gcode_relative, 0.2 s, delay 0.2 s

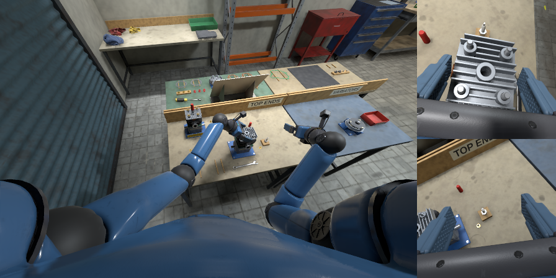R 525 -432 322, 78 -11 -62, -14 -99 0, 94. L 592 -223 190, 15 -75 -65, -98 -20 0, 94. Base. Head 0 56. Camera 101 0 852, 56 0 -83, 0 -100 0

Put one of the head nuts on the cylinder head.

T1 G91 G1 X32.4 Y37.6 Z-12.6 A-0.2 B-0.1 C3.9 S87.5
T2 G91 G1 X-5.5 Y38.3 Z20.0 A0.1 B0.4 C2.5 S94.0
